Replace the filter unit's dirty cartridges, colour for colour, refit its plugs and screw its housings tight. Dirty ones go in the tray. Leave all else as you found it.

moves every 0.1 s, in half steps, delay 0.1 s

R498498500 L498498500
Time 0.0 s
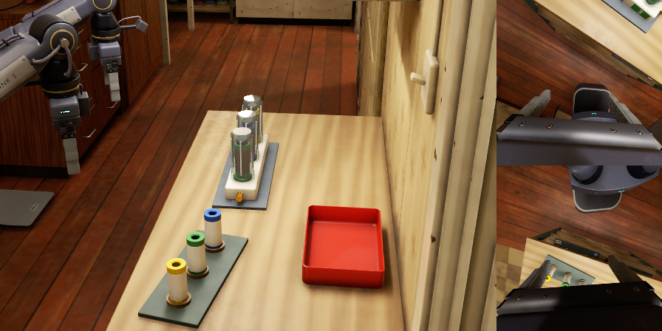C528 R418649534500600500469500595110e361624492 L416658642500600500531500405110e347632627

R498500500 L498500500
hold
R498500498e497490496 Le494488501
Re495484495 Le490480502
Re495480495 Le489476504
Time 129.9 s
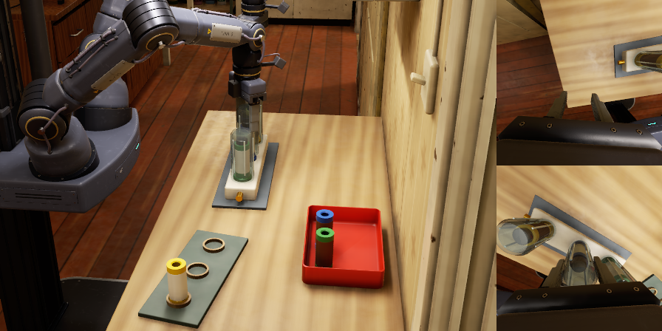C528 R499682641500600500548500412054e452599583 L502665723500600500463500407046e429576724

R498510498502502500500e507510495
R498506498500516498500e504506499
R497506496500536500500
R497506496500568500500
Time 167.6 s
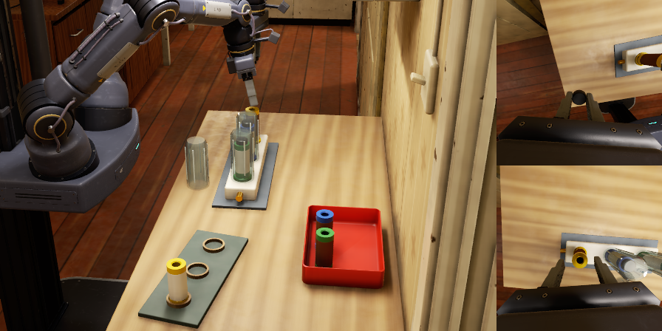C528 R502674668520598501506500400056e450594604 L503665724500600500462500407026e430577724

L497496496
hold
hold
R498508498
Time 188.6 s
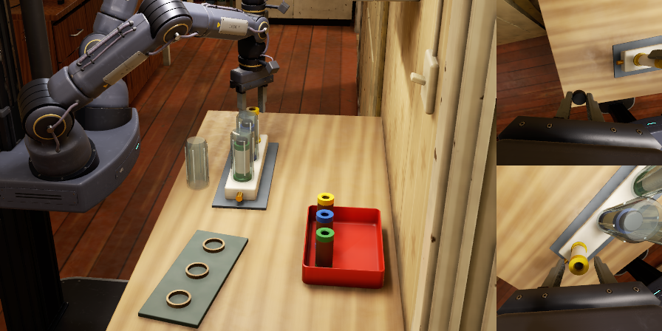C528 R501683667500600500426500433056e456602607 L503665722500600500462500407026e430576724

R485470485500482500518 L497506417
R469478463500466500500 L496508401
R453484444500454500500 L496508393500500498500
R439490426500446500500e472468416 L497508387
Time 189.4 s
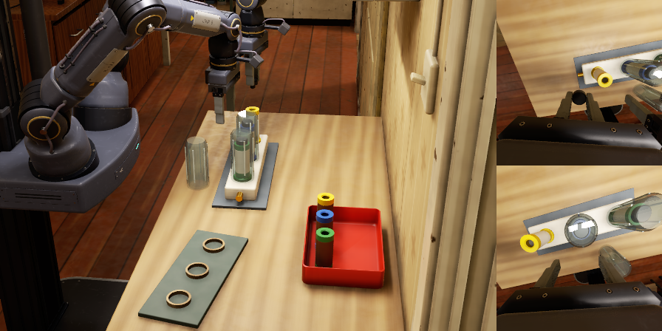C528 R483677645500600500477500403074e445591585 L502668681500600500462500407026e436577713

R432508419500448502500 L497506427
R445506435500458502500 L498502458
R456504449500468500500 L499500476
R472502471498480500500
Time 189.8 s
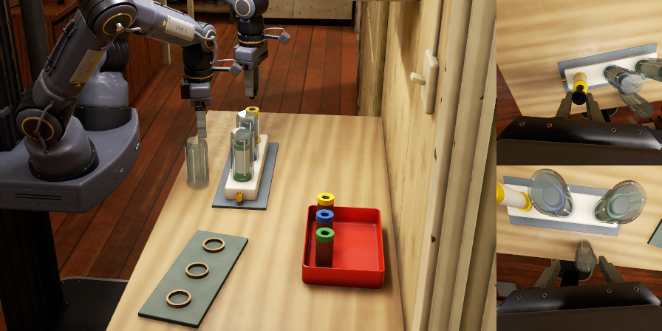C528 R470679630500600501512501401074e434586570 L501669668500600500462500407026e441578706

R485502485498490500500
R495500495
R498498498500500500500
hold
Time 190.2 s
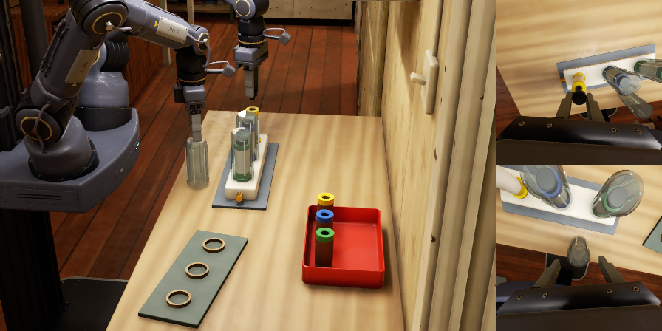C528 R467679626500600500519500402074e430585567 L502670667500600500462500407026e441578705

hold
hold
hold
R498500500
R498500502 L498500500
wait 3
R498512500 L498508502
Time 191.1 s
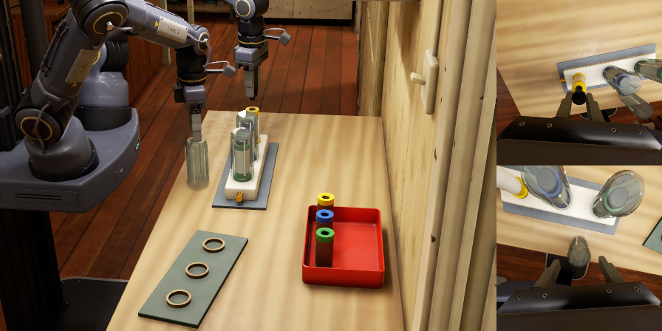C528 R467679627500600500519500402074e430585568 L502670667500600500462500407026e441578705

R498526500 L496520503
R498546500 L498528502
R498558500 L498528500
R498562500 L498526500
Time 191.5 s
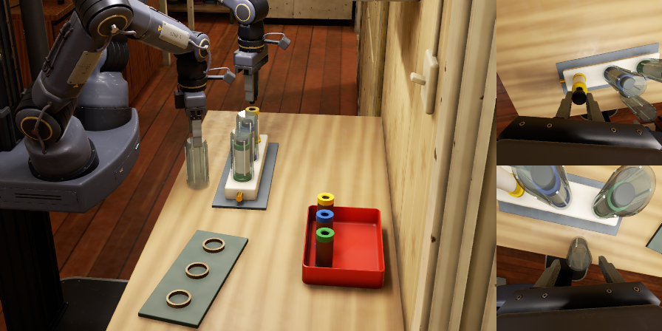C528 R467685627500600500519500402074e433587568 L502673667500600500462500407026e442579705

R498552500 L498524500
R498534500 L498524500
R498518500 L498524500
L498528502
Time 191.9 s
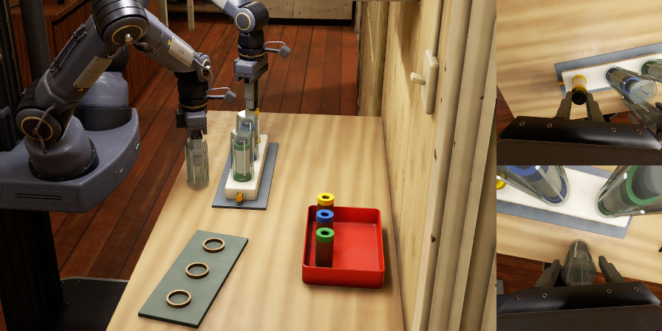C528 R467696627500600500519500402074e440591570 L502678667500600500462500407026e444580704

L498526502
L498526502
hold
L496518503
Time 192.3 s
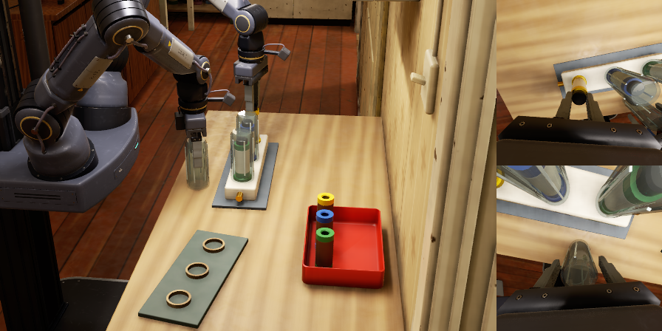C528 R467697627500600500519500402074e441592570 L502680667501600499462500407026e445580704

L496510503
L496502503
R498498500500500500460 L496496503
R498498500500500500460 L496494501
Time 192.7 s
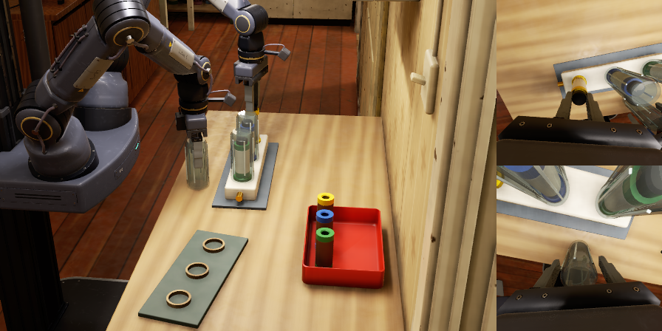C528 R467697627500600500519500402074e440592570 L502680667501600499462500407026e445580704

R498498500500500500460
L498494500
R498498500500500500460
R498500500500500500460
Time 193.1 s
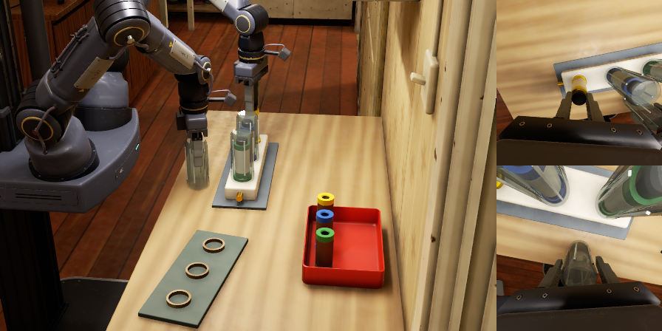C528 R468697627500600500519500402055e440592570 L502680667500600500462500407026e445580704

R498500500500500500490
R498500500500500500490
R498500500500500500490
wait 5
L498496500502500500516
L498498500502500500520
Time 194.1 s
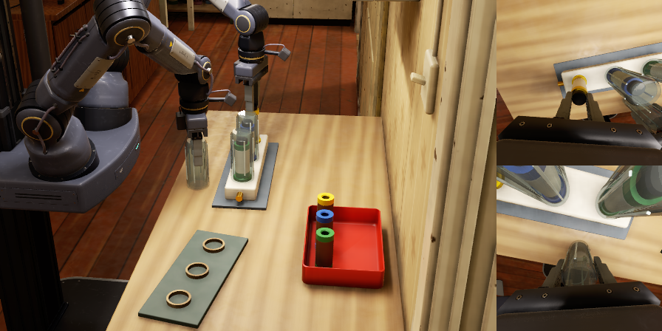C528 R468697627500600500519500402055e440592570 L502680667500600500462500407026e445580704

L498498500500500500500
hold
hold
R498498500 L498498500
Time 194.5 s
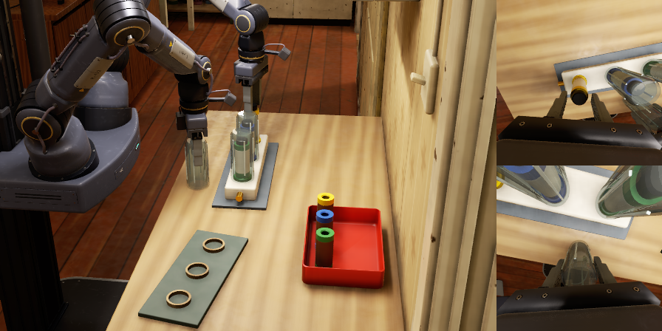C528 R467697627500600500519500402055e440592570 L502679667500600500462500407046e445580704

R498488500 L498488500
R498474500500498500500 L497476505
R498454500500494500500 L496468521
R500434502500492500500 L498464541
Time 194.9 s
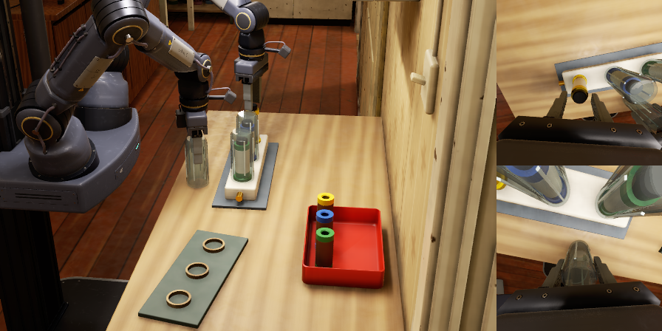C528 R467694627500600500519500402055e439591570 L502677668500600500462500407046e444579704

R503412506500488500500 L499464569
R506398511500484500500 L501470589
R514392518500482500500 L499476602
R519398527500482500500 L499482602
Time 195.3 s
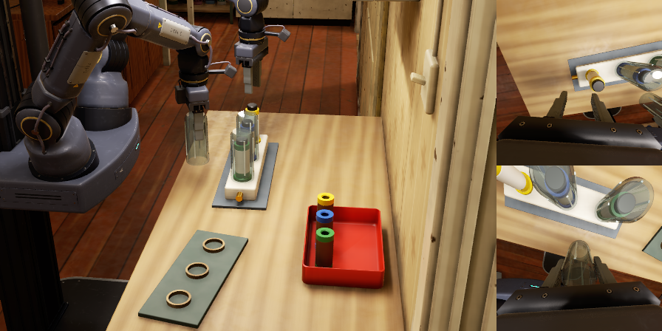C528 R468677628500600500528500404055e431585568 L502670681500600500462500407046e438577712

R530404539500480500500 L500484606
R540414551500480500500 L500484606
R551438564500480500500 L501486602
R561458574500482500500 L500488600
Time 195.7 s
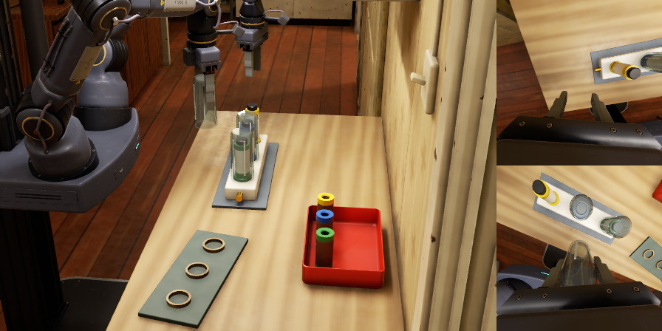C528 R475657636500600500541500409055e432584572 L502667703500600500462500407046e432576719

R566482579500484500500 L499490582
R566496581500484498500 L497492562
R566506579500484498500 L499494537
R565510577502486498500 L497494519
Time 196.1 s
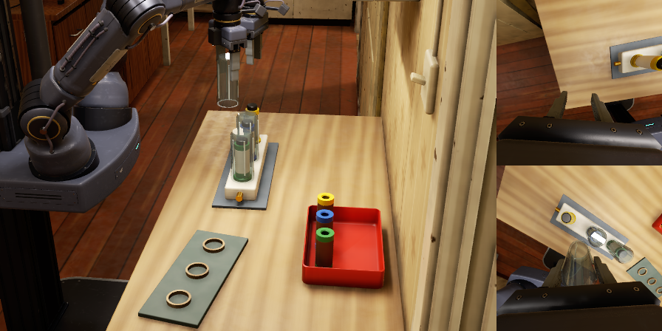C528 R489651652499600500552500415055e446591587 L503665721500600500462500407046e430576723

R553516563502488498500 L497498507
R537520544502490498500 L498498500
R521518523500492498500
R508512509
